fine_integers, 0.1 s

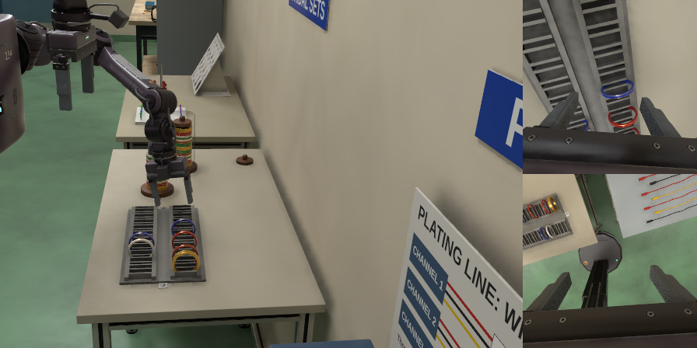R 348 -141 548, 0 0 -100, 0 -100 0, 110. L 433 329 117, 19 -7 -98, 98 -8 20, 86. Base. Camera 736 -1193 858, -4 92 -39, 100 6 5
34829,-14112,54786,31404,-14,-24,11000,43271,32889,11736,21806,19925,1382,8596,0,0,0

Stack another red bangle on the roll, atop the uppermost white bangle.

34833,-14091,54789,31417,-12,-23,11000,45098,29643,11245,20557,20619,-344,8596,13,1,0
